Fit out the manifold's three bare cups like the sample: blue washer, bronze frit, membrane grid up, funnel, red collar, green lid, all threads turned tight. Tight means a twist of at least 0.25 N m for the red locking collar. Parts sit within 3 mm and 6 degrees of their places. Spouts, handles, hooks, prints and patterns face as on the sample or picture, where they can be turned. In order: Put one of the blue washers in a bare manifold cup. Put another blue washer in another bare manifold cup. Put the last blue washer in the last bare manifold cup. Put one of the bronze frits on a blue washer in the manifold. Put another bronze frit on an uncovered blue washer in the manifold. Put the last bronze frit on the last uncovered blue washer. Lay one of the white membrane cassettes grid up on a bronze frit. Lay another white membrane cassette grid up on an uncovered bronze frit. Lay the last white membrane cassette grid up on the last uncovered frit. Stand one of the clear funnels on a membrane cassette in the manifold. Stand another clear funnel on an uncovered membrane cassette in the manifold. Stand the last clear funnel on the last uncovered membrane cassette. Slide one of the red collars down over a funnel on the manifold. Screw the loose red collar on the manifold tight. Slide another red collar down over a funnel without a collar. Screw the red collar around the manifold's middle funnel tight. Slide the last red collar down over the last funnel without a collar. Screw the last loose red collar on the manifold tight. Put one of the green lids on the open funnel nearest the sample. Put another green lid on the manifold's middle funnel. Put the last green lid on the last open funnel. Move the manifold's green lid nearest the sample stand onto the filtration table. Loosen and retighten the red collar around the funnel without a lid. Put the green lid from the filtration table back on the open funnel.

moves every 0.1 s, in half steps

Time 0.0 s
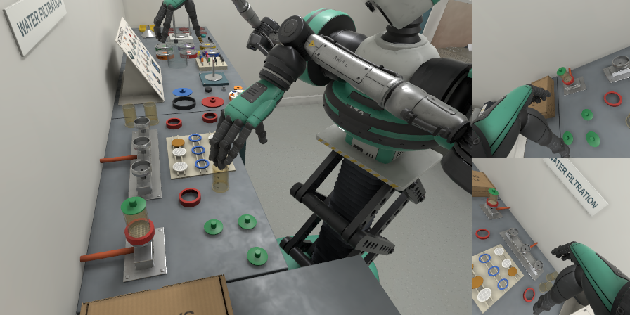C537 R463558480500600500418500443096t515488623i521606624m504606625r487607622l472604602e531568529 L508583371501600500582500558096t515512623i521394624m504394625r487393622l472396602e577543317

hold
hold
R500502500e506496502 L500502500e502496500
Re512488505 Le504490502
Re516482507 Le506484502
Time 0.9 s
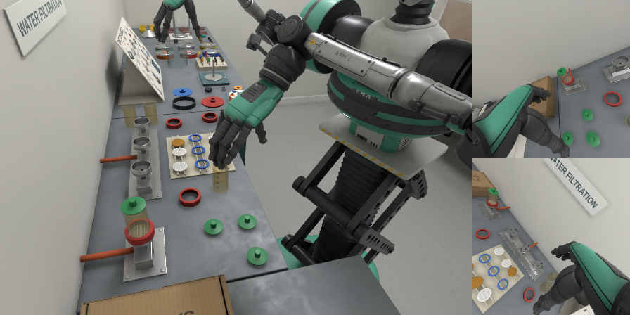C537 R463558480500600500418500443096t515488623i521606624m504606625r487607622l472604602e536562531 L508583371501600500582500558096t515512623i521394624m504394625r487393622l472396602e579538317

Re523470509 Le508476503
Re520472507 Le506478504
R500500498e520472507 Le506476504
Re520470507 L498500498e506474506
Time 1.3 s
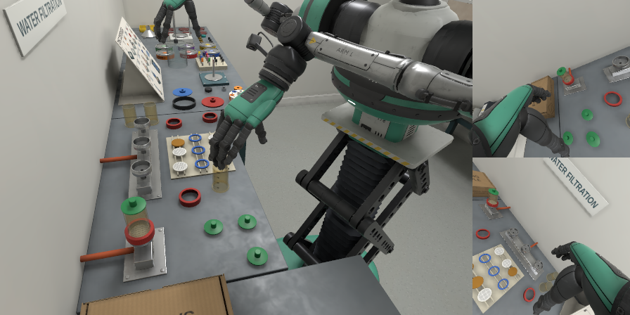C537 R463558480500600500418500443096t515488623i521606624m504606625r487607622l472604602e540556533 L508583371501600500582499558096t515512623i521394624m504394625r487393622l472396602e581533318

R500498500e518470507 L500500500e504476506
Re514476505 L500498500e504480504
Re510486503 L502500500e502488502
hold
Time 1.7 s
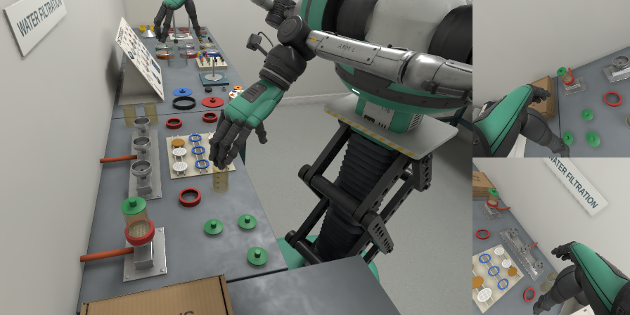C537 R463558481500600500418500443096t515488623i521606624m504606625r487607622l472604602e543551534 L508583371501600500582499558096t515512623i521394624m504394625r487393622l472396602e581528319

hold
hold
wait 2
L500498500
Rm500497500
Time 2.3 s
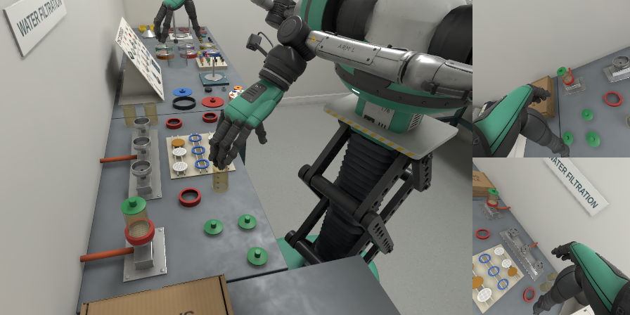C537 R463558481500600500418500443096t515488623i521606624m504606625r487607622l472604602e544551534 L508583371501600500582499558096t515512623i521394624m504394625r487393622l472396602e581528319

Ri498500500m500480498r500487501l500497502
Ri496500500m501453483r500460494l502476507
Ri495500500m502445459r502440468l506444494
Rm502462455r503450451l507440465
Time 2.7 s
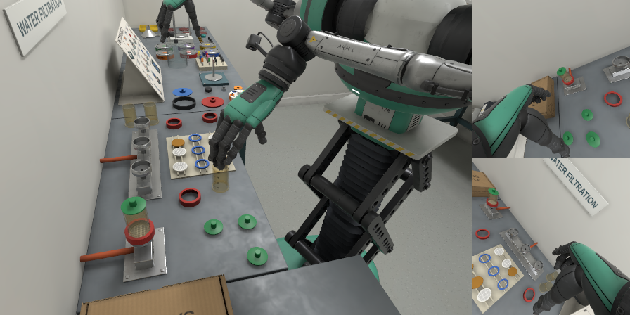C537 R463558481500600500418500443079t515488623i517606624m505558606r487563613l474574609e544551534 L508583371501600500582499558096t515512623i521394624m504394625r487393622l472396602e581528319

Ri498500500m501486468r503477455l504464454
Rl501492468
Rl500501486
Rt500501500i500499500r500500497l501501494
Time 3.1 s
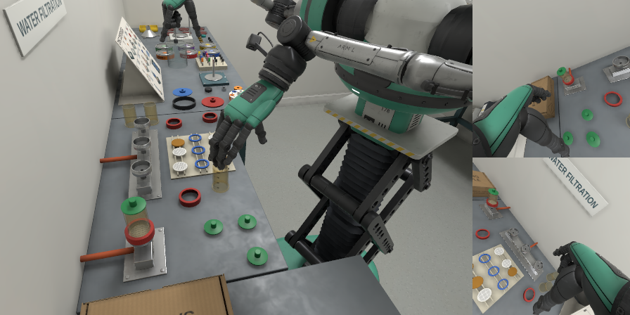C537 R463558481500600500418500443072t515488623i515605624m506544575r490540568l478539563e544551534 L508583371501600500582499558096t515512623i521394624m504394625r487393622l472396602e581528319

R502510498500504500500t500506501i500493501r500500498 L507498488
R504528496500510500500t500511501i500488501e512524497 L518496471
R508556493500518500500t500515501i500485501e519546491 L535492446
R509576489500524502500t500513500i500486500e529552490 L549490425
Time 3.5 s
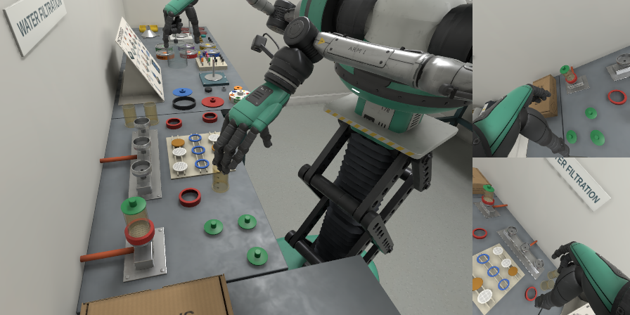C537 R463564480500600500414500449054t515499624i516593625m506544575r490540566l479539559e546555533 L511582366501600500582500558096t515512623i521394624m504394625r487393622l472396602e587528315

R511592485500530502500t500512500i500494500e540538495 L558490410
R513600485500532502500t500506500i500494500e542530495 L562490404
R511600485500534500500t500504500e537542490 L564486400
R511602485500534500500t500508500i500490500m501500498r500500498l500500499e533538490 L564488400
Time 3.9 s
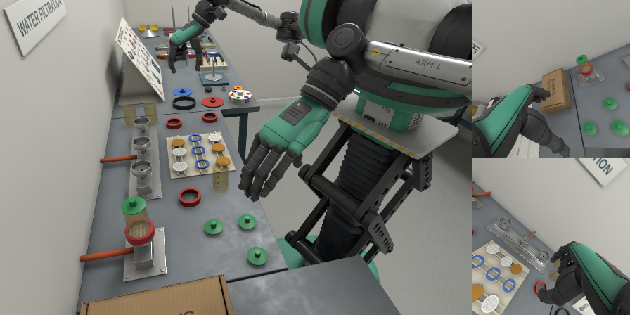C537 R466584477499600500405500468039t515510624i516583625m506544575r490540566l479539559e553563532 L524580347501600500582499558096t515512623i521394624m504394625r487393622l472396602e608528305

R509602485500534502500t500502500i500499500m501500500r499500500l500500501e528526492 L564488400498500500500
R511602485500532502500l500500501e524516494 L564488402
R511602487500532502500r500500501e516516493 L564488400
R511602487500534502500e507520490 L562488400
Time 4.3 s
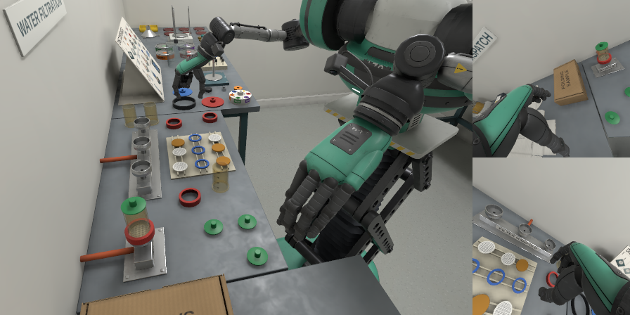C537 R468605474499600500400499491036t515512624i516581625m507544574r490540566l479539560e558568530 L537578327500600500582500558096t515512623i521394624m504394625r487393622l472396602e634529302

R509600487500534502500e501526486 L560488404
R507592488500530502500e497530482 L556488410
R505574492500524500500e497526484 L547492427
R504554496500518500500e497522486 L535494448
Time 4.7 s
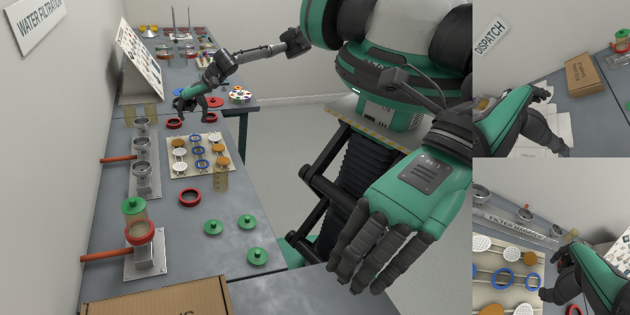C537 R470624472498600500401498512036t515512624i516582625m507544574r490540566l479539560e558573527 L549576310500600500582500558096t515512623i521394624m504394625r487393622l472396602e652531306

R502530498500510500500 L518494471
R502514500500504500500
L500498498
L500500500
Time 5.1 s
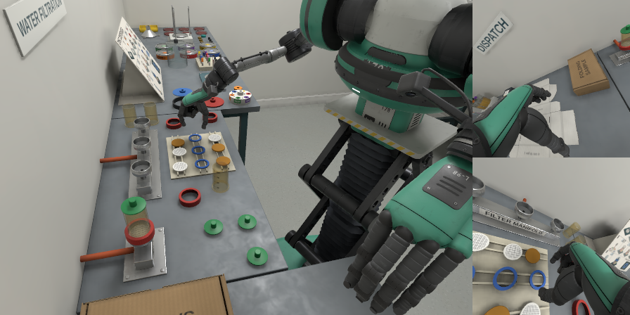C537 R470628471498600500401498517036t515512624i516582625m507544574r490540566l479539560e558575526 L551575306501600500582500558096t515512623i521394624m504394625r487393622l472396602e656532307

hold
hold
R500518500
R500540500
R502550502
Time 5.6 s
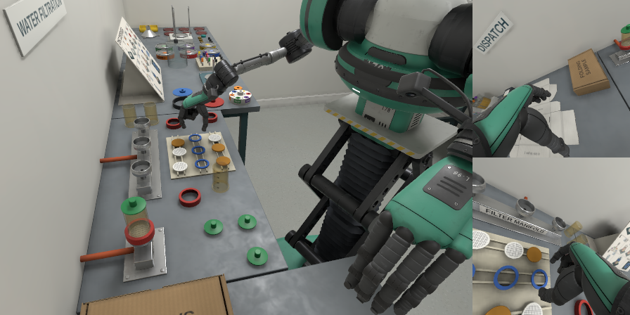C537 R470632471498600500401498517036t515512624i516582625m507544574r490540566l479539560e558576525 L551576306501600500582500558096t515512623i521394624m504394625r487393622l472396602e656532307

R502548502
R502540502
R500528500e500506496
R500518500e498502498
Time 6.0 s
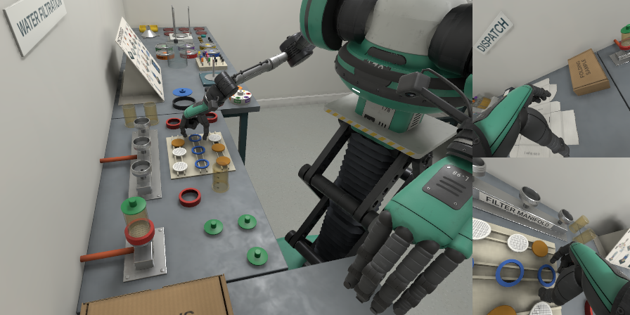C537 R471640472498600500401498517036t515512624i516582625m507544574r490540566l479539560e559578524 L551576306501600500582500558096t515512623i521394624m504394625r487393622l472396602e656532307

R500512500e498500500
R500506500500502500500
hold
R500504502
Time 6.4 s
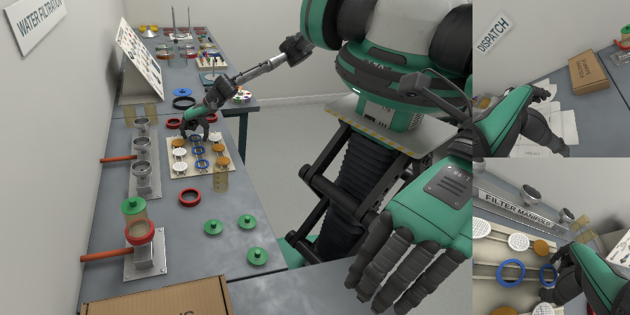C537 R470641471499600500401499517036t515512624i516582625m507544574r490540566l479539560e558578524 L551576306501600500582500558096t515512623i521394624m504394625r487393622l472396602e656532307

hold
Rt500504500i499497500
R500500502t500506500i499495500
R500498502i500495500
R500496500i500495500
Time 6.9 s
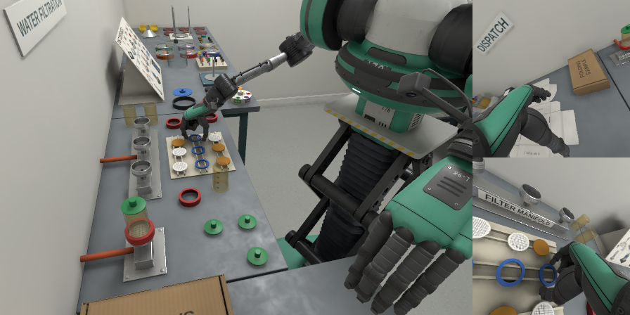C537 R470641472499600500401499517030t515515624i515577625m507544574r490540566l479539560e558578524 L551576306501600500582500558096t515512623i521394624m504394625r487393622l472396602e656532307

Rt500504500i500495500
R500498500t500504500
Rt501500500i500499500
Rt500501500i500497500m500500498r500501498l500500498
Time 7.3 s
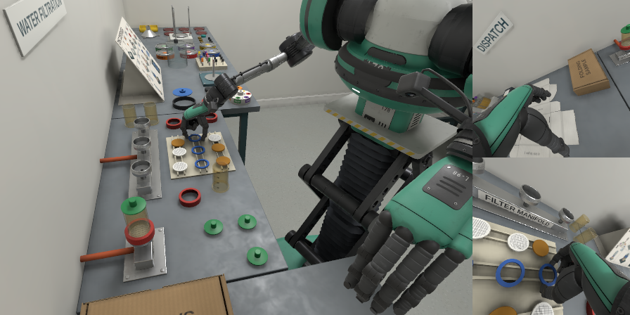C537 R470641472498600500402498517027t515517624i515575625m507544574r490540566l479539560e558578524 L551576306501600500582500558096t515512623i521394624m504394625r487393622l472396602e656532307

Rt500503500i501496500m500500497
Rr500500497l500500498
Rt500504499m500500498r500500498l500500498
hold
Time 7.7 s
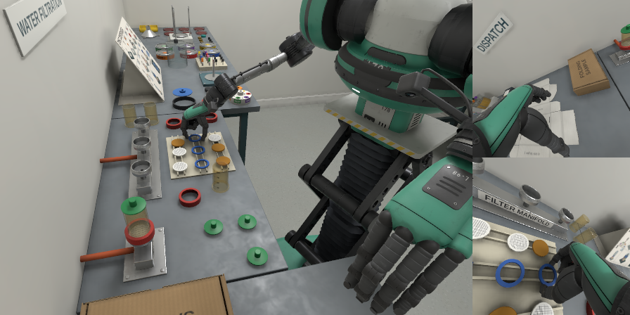C537 R470641472498600500402498517027t515517625i515574626m507544571r490540563l478539557e558578524 L551576306501600500582500558096t515512623i521394624m504394625r487393622l472396602e656532307

Ri500496499
Rt500503500
hold
hold
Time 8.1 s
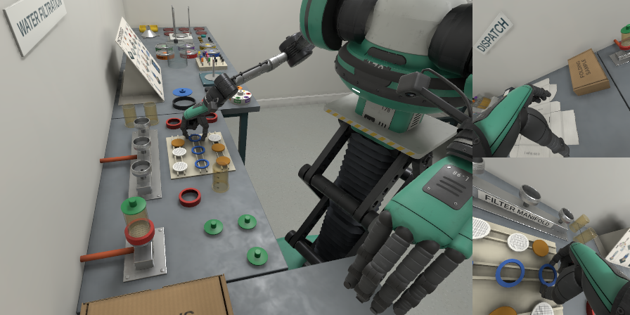C537 R470641472498600500402498517027t515517624i515573625m507544571r490541563l478539557e558578524 L551576306501600500582500558096t515512623i521394624m504394625r487393622l472396602e656532307

hold
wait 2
R500498500
R500496500
R500494500
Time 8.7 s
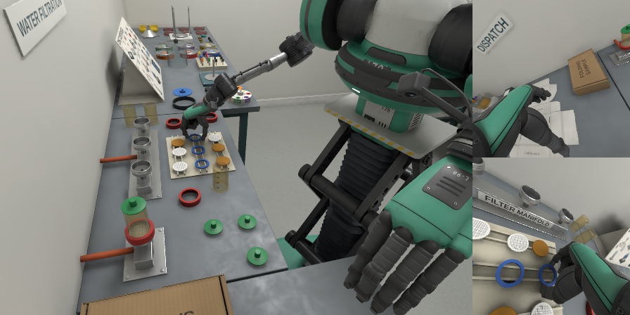C537 R470641472498600500402498517027t515517624i515573625m507544571r490541563l478539557e558578524 L551576306501600500582500558096t515512623i521394624m504394625r487393622l472396602e656532307

R500488500
R498480500
R482466501
R460452501
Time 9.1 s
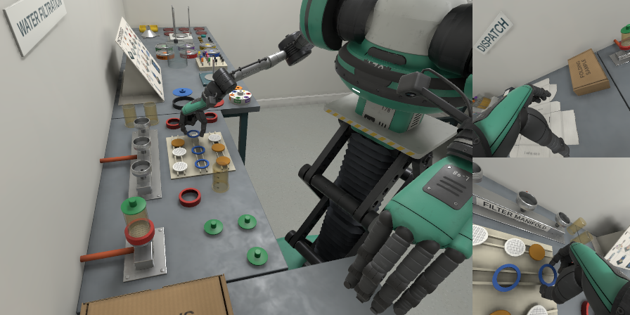C537 R468635472498600500402498517027t515517624i515573625m507544571r490541563l478539557e557577524 L551575306501600500582500558096t515512623i521394624m504394625r487393622l472396602e656532307

R434446500e442488500
R414446502e426482497
R406448502500498500500e419480491
R406448502e423478487
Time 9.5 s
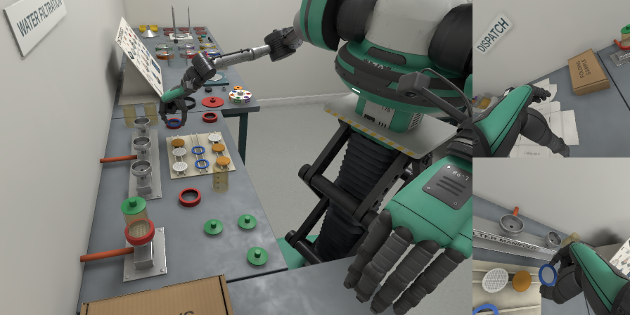C537 R451625472499600500401499516027t515517624i515573625m507544571r490541563l478539557e544574523 L551576306501600500582500558096t515512623i521394624m504394625r487393622l472396602e656532307

R408448504e425474485
R410448504e427470483
R414452502
R420460501
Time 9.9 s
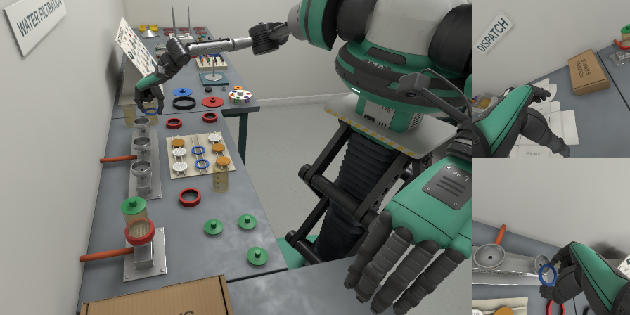C537 R433615472499600500401499516027t515517624i515573625m507544571r490541563l478539557e528569519 L551576306501600500582500558096t515512623i521394624m504394625r487393622l472396602e656532307

R436476502
R456494503
R480502501
hold
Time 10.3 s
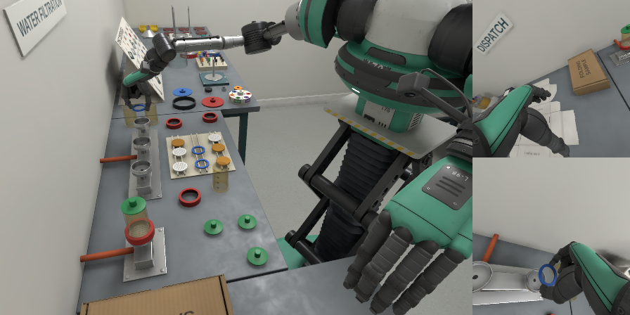C537 R425614472499600500401499516027t515517624i515573625m507544571r490541563l478539557e522567515 L551576306501600500582500558096t515512623i521394624m504394625r487393622l472396602e656532307

hold
hold
hold
R500514498
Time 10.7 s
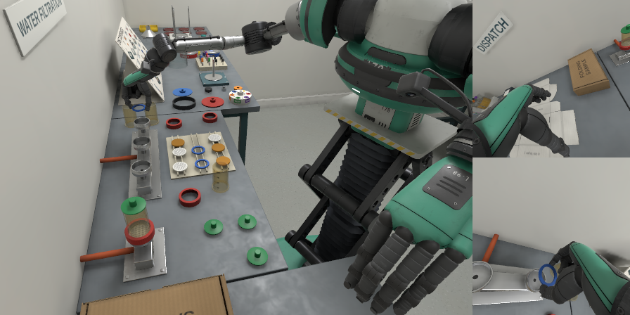C537 R425614472498600500401498516027t515517624i515573625m507544571r490541563l478539557e522567515 L551576306501600500582500558096t515512623i521394624m504394625r487393622l472396602e656532307

R500526498
R502534498
R502530498
R502526498
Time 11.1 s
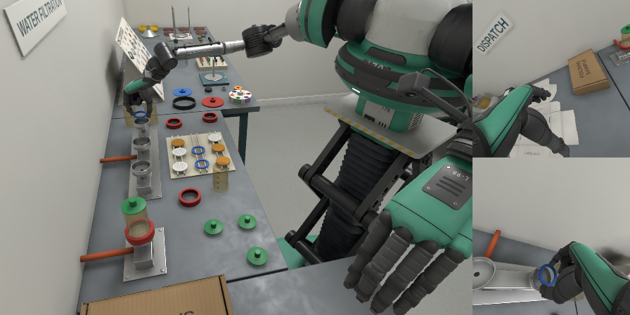C537 R425620471498600500401498516027t515517624i515573625m507544571r490541563l478539557e522570514 L551576306501600500582500558096t515512623i521394624m504394625r487393622l472396602e656532307

R500518498
R500514500
R500510500
R502506500
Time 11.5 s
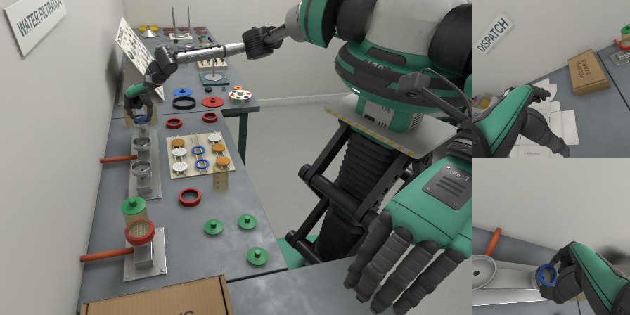C537 R425623471498600500401498516027t515517624i515573625m507544571r490541563l478539557e523571513 L551576306501600500582500558096t515512623i521394624m504394625r487393622l472396602e656532307

hold
R500500500
hold
Rt500503500i500498500
Rt500501500i500499500
Rt500499500i500501500
Rt500498500i500501500
Rt500498500i500502500
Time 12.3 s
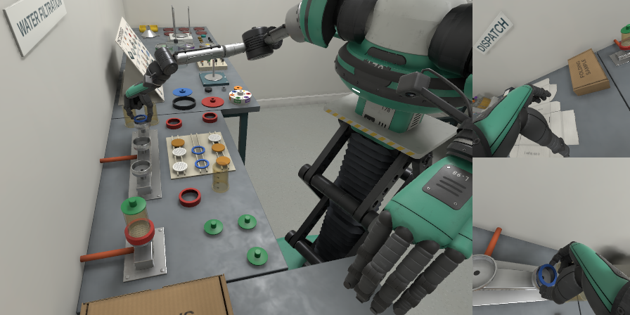C537 R425623471498600500401498516028t515516624i515574625m507544571r490541563l478539557e523571513 L551576306501600500582500558096t515512623i521394624m504394625r487393622l472396602e656532307

Rt500497500i500503500
Ri500505500m500500501r500500501l500500501
Rt500499500m500500502r500500502l500500502
Rm500500503
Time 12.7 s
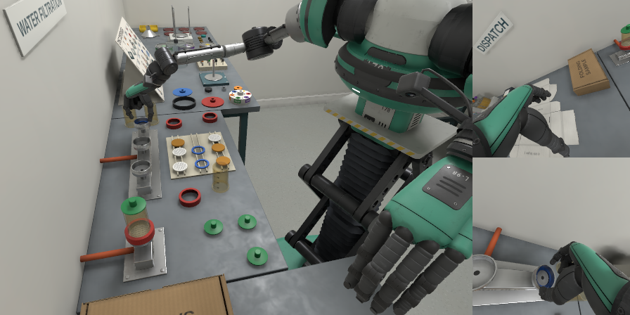C537 R425623471498600500401498516033t515513624i515579625m507544572r490540564l478539558e523571513 L551576306501600500582500558096t515512623i521394624m504394625r487393622l472396602e656532307

Rr500500502
Rl501500501
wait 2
R502488500500498500500t500498500i500502500
R508478497500494500500
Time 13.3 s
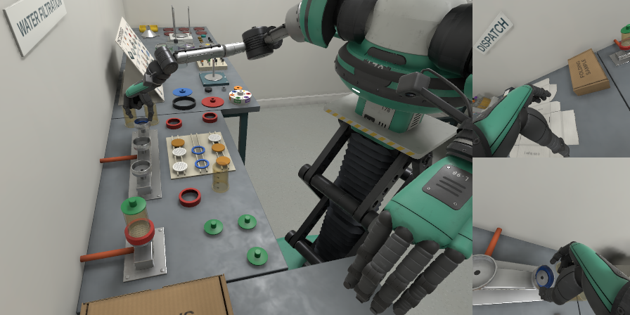C537 R426622471498600500401498515035t515513624i515581625m507544574r490540566l479539559e523571513 L551576306501600500582500558096t515512623i521394624m504394625r487393622l472396602e656532307

R529472490500484500500
R555476478500472500500
R580492469500462500500
R594508464500456500500
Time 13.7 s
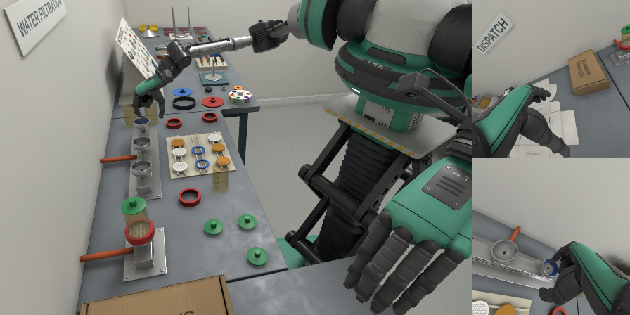C537 R438619467498600500400498495036t515512624i515581625m507544574r490540566l479539559e529567520 L551576306501600500582500558096t515512623i521394624m504394625r487393622l472396602e656532307

R602520461500454500500
R602522461500452500500
R602524461500452498500
R600526462500454498500e554490525
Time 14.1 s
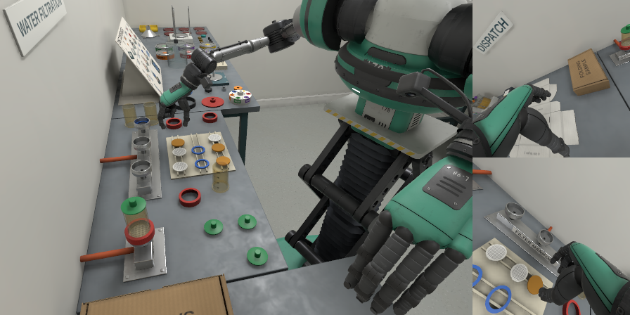C537 R458623459498600500407498463036t515512624i515581625m507544574r490540566l479539559e542568527 L551576306501600500582500558096t515512623i521394624m504394625r487393622l472396602e656532307

R594526464500458498500
R584528469500460498500
R563528478500468498500
R539526485500478500500
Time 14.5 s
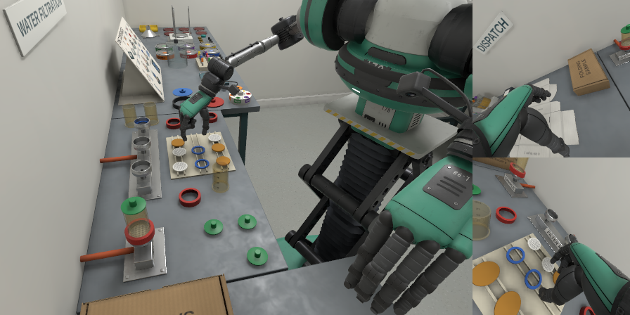C537 R474628454498600500420498441036t515512624i515581625m507544574r490540566l479539559e550566530 L551576306501600500582500558096t515512623i521394624m504394625r487393622l472396602e656532307

R518518493
R506508498498496498500
hold
R498498502500500500500
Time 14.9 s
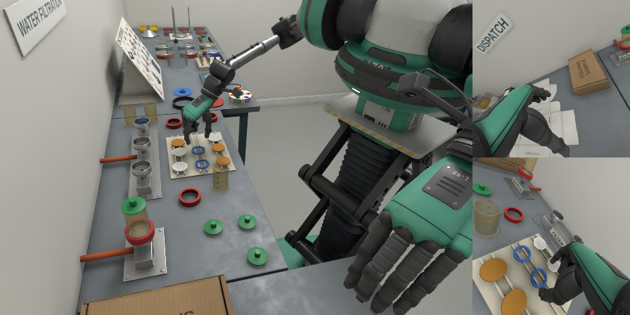C537 R475630453498600499422498438036t515512624i515581625m507544574r490540566l479539559e550565531 L551576306501600500582500558096t515512623i521394624m504394625r487393622l472396602e656532307

hold
R500500500
hold
R500502500
R500514500
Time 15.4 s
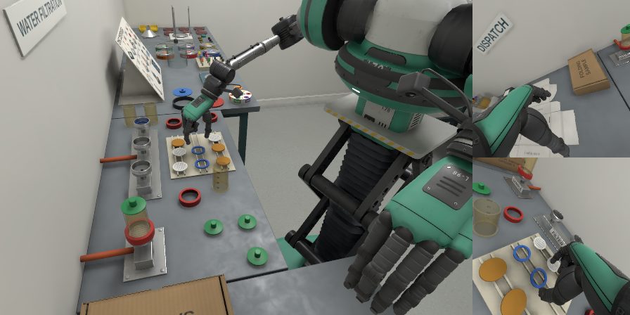C537 R475630453498600499421498438036t515512624i515581625m507544574r490540566l479539559e550565531 L551576306501600500582500558096t515512623i521394624m504394625r487393622l472396602e656532307

R500530498
R500540498500500498500
R500538498
R500530500
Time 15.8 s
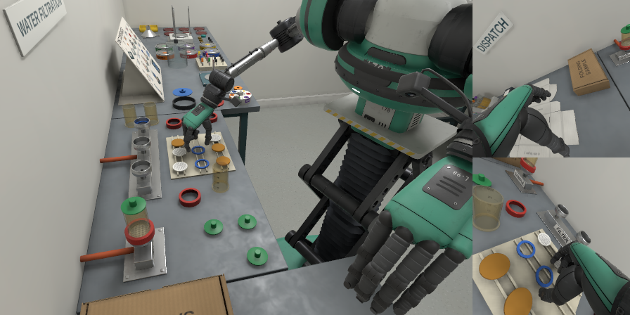C537 R475638453499600499421499438036t515512624i515581625m507544574r490540566l479539559e549567529 L551576306501600500582500558096t515512623i521394624m504394625r487393622l472396602e656532307

R500522500
R500516500
R500510500
R500504500
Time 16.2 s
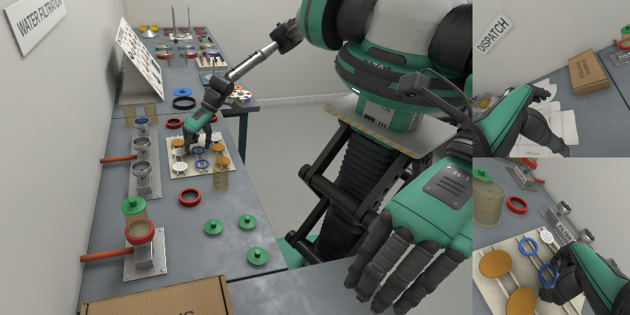C537 R475641453499600499421499438036t515512624i515581625m507544574r490540566l479539559e549569528 L551576306501600500582500558096t515512623i521394624m504394625r487393622l472396602e656532307

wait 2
Rt500503500i500497500
Rt500505500i500495500
Rt500505500i500495500
Rt500504500i500495500
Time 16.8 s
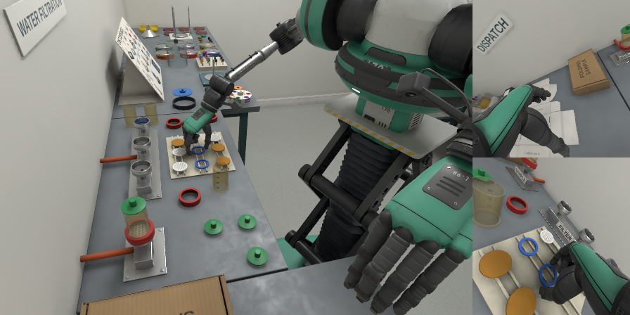C537 R475641453499600499421499438030t515516624i515577625m507544574r490540566l479539559e549569528 L551576306501600500582500558096t515512623i521394624m504394625r487393622l472396602e656532307

Rt500504500i500496500
Rt500504500i500497500
Rt500502500
Rm499500498r500500498l500500499
Rt500503499i500495499l500500498
Rm500500497r500500497
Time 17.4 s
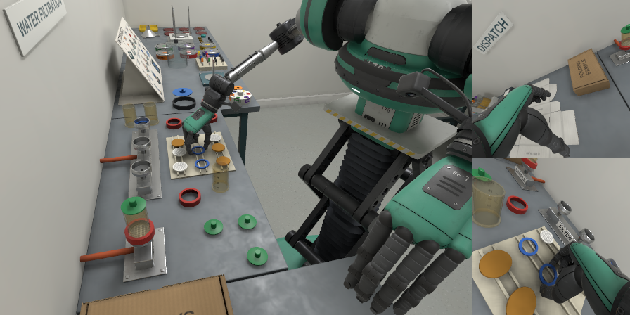C537 R475641453499600499421499438027t515518624i515574625m506544572r490540564l479539558e549569528 L551576306501600500582500558096t515512623i521394624m504394625r487393622l472396602e656532307

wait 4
R500498500
hold
R500496500
R500494500
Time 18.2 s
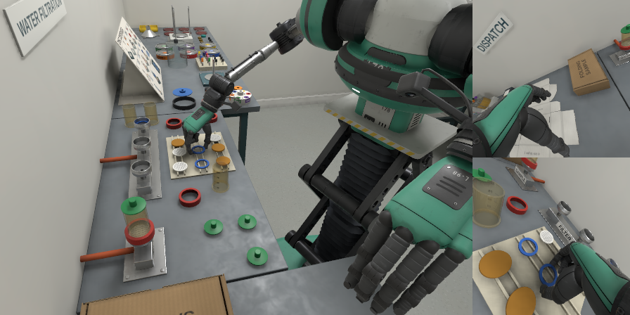C537 R475641453499600499421499438027t515517624i514574625m507544570r490540563l479539557e549569528 L551576306501600500582500558096t515512623i521394624m504394625r487393622l472396602e656532307

R500488500
R498480498
R484466495
R463454490500502500500
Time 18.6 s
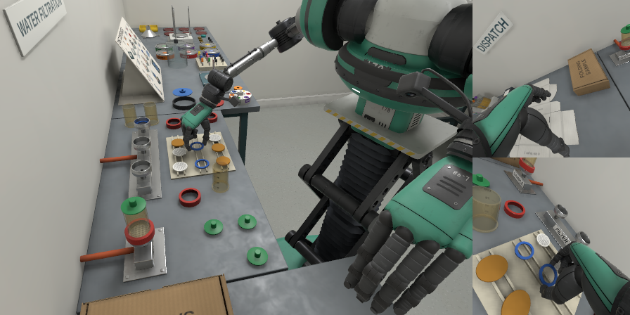C537 R473636452499600499421498438027t515517624i514574625m507544570r490540563l479539557e548567529 L551575306501600500582500558096t515512623i521394624m504394625r487393622l472396602e656532307

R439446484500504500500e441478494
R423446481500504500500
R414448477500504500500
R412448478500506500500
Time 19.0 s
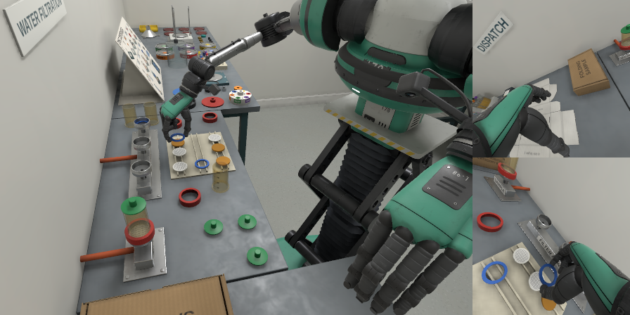C537 R458625448499600499420499441027t515517624i514574625m507544570r490540563l479539557e534562526 L551576306501600500582500558096t515512623i521394624m504394625r487393622l472396602e656532307

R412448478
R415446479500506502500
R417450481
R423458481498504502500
